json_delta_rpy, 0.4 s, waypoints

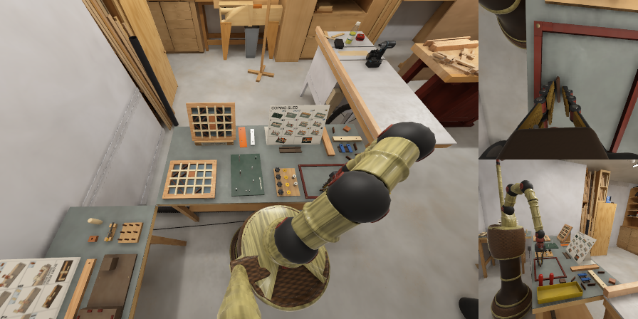R 265 -462 882, 0 0 -100, 100 -7 0, 17. Base. Camera 40 170 1892, 49 -10 -87, -22 -98 0

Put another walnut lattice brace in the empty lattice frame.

{"arm": {"position": {"x": -0.1, "y": -0.6, "z": 0.8}, "rotation": {"roll": -0.1, "pitch": -0.1, "yaw": 0.0}, "grip": 0.00}, "base": {"forward": 0.6, "left": 0.0, "turn_left": 0.0}}
